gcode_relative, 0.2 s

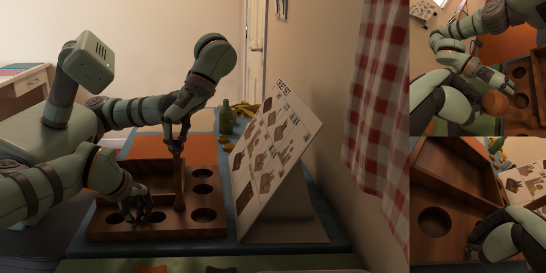R 422 -181 39, 0 1 -100, 43 90 0, 5, tips 13 32 103, 18 48 104, 4 50 104. L 509 -128 194, 0 -1 -100, 64 77 0, 0, tips 9 -41 100, 17 -46 106, 3 -47 106. Base. Camera 671 -783 482, -15 92 -37, 99 15 -2

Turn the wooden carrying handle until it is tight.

T1 G91 G1 X0.0 Y0.0 Z0.0 A0.0 B0.0 C0.0 S8.6
T2 G91 G1 X1.7 Y-1.2 Z0.4 A0.0 B0.0 C0.0 S1.5
T2 M100 (thumb) -0.4 4.2 0.3
T2 M100 (index) 0.5 -4.5 0.9
T2 M100 (middle) 0.0 -3.6 0.4
